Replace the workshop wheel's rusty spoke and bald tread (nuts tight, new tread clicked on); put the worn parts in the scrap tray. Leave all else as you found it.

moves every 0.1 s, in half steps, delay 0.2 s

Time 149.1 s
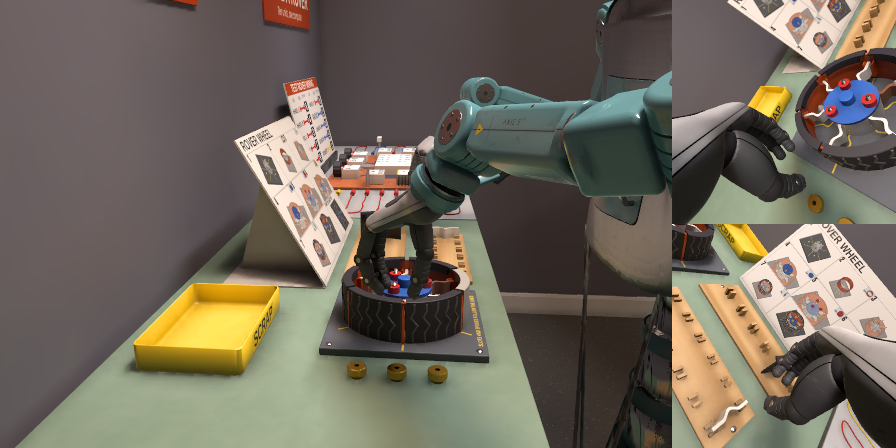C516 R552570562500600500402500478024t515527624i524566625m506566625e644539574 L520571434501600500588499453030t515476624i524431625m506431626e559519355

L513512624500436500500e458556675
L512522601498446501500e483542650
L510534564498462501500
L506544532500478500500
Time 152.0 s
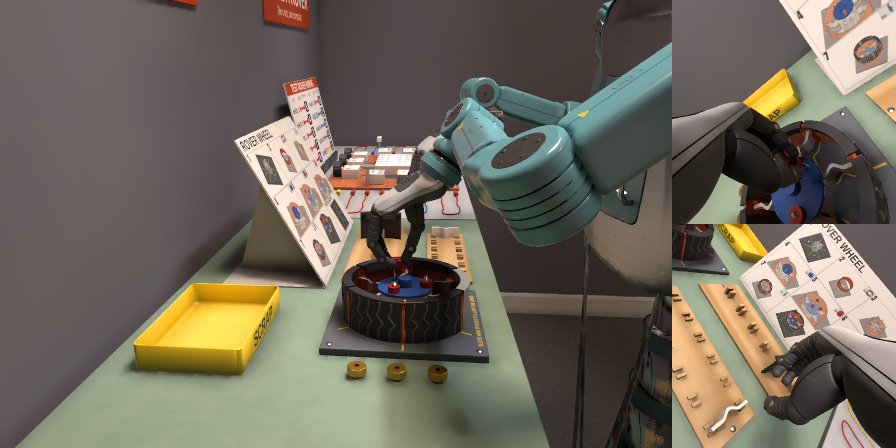C516 R552570562500600500402500478024t515527624i524566625m506566625e644539574 L522574462500600500600500506008t515466624i525442626m506443625e550532392

L501498372499554498500e548444329
L501498367499556498500e571434334
L501500367499556498500e586426350
L500502368501556497500e594420375
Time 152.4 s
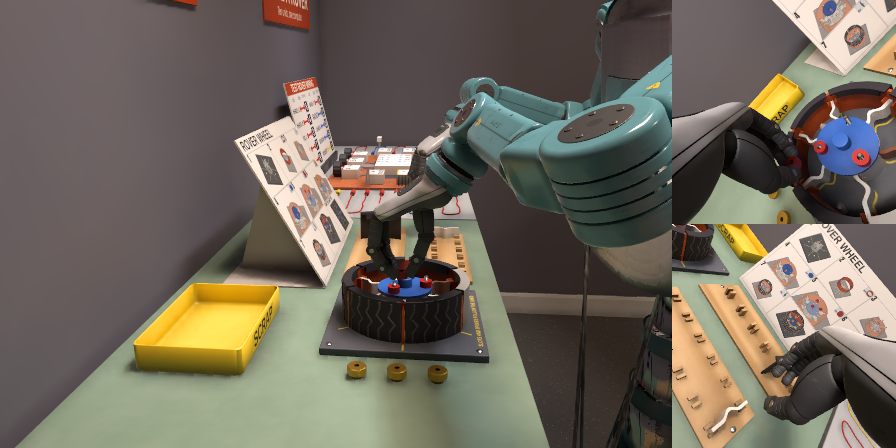C516 R552570562500600500402500478024t515527624i524566625m506566625e644539574 L522572439500600500596500471008t515466624i525442626m506443625e555523363

L499512372501556497500
L498522381502554499500
L497554413503552501500
L498588448501550502500e502500499
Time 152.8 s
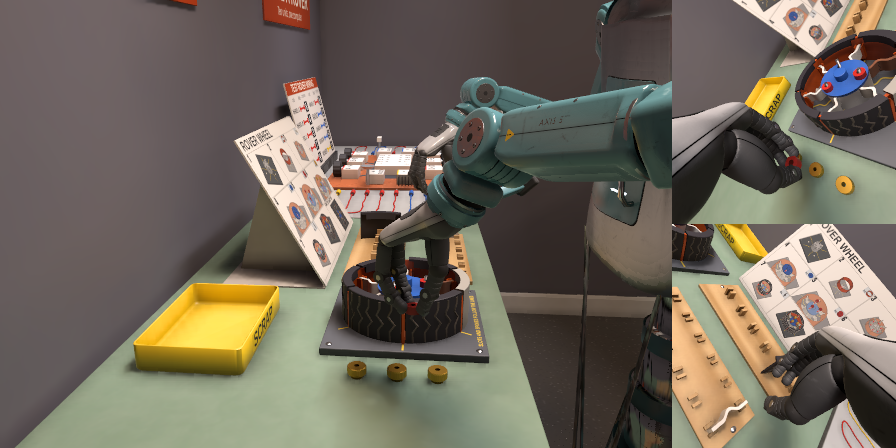C516 R552570562500600500402500478024t515527624i524566625m506566625e644539574 L523574409501600500573499432008t515466624i525442626m506443625e577505334

L498594475498542501500
L498578492498532501500
L502556499500520500500
L500538500500510500500
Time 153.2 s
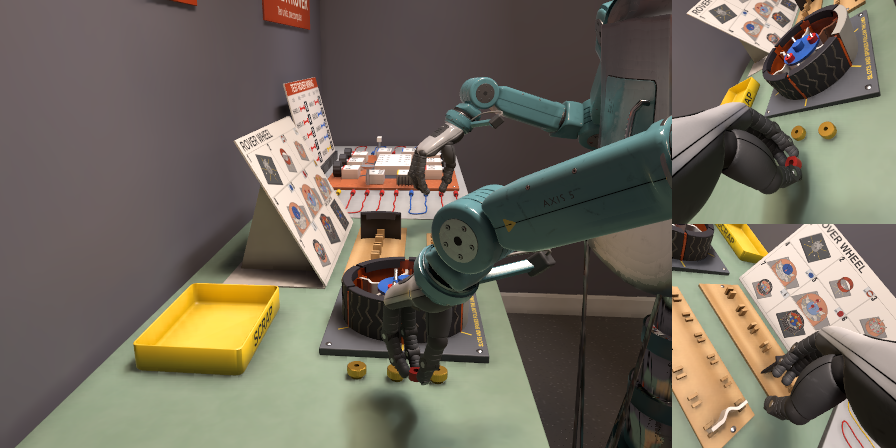C516 R552570562500600500402500478024t515527624i524566625m506566625e644539574 L522589402500600500552500414008t515466624i525442626m506443625e577506334

L500520500
L500508500
hold
hold
